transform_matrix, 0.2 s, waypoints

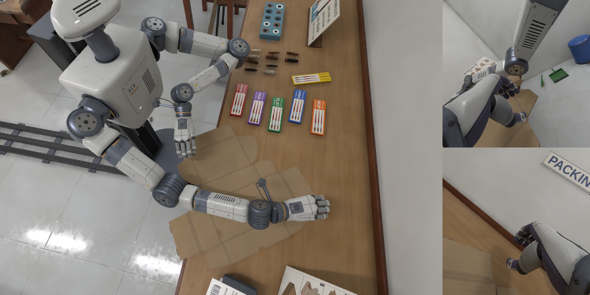R 845 -139 871, 58 34 -74, 64 37 67, 41, tips 15 19 124, 21 75 125, 4 75 125, -12 76 122, -27 78 109. L 323 -116 863, 16 -34 -93, -39 84 -38, 46, tips 15 -17 125, 21 -77 125, 4 -78 125, -12 -78 122, -28 -80 109. Base. Camera 624 -395 1676, -18 38 -90, 93 37 -3
right matrix: -0.503 0.644 0.577 0.845 0.864 0.373 0.338 -0.139 0.003 0.668 -0.744 0.871; gripper: 0.041; thumb: 0.015 0.019 0.124; index: 0.021 0.075 0.125; middle: 0.004 0.075 0.125; ring: -0.012 0.076 0.122; little: -0.027 0.078 0.109
left matrix: -0.906 -0.392 0.159 0.323 -0.423 0.840 -0.340 -0.116 0.000 -0.375 -0.927 0.863; gripper: 0.046; thumb: 0.015 -0.017 0.125; index: 0.021 -0.077 0.125; middle: 0.004 -0.078 0.125; ring: -0.012 -0.078 0.122; little: -0.028 -0.080 0.109
base: 0.000 0.000 0.000

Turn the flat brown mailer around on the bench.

right matrix: -0.503 0.644 0.576 0.846 0.864 0.373 0.338 -0.143 0.003 0.668 -0.744 0.851; middle: 0.004 0.076 0.125
left matrix: -0.906 -0.393 0.158 0.323 -0.423 0.840 -0.340 -0.119 0.001 -0.375 -0.927 0.845; gripper: 0.047; thumb: 0.015 -0.016 0.125; index: 0.021 -0.078 0.125
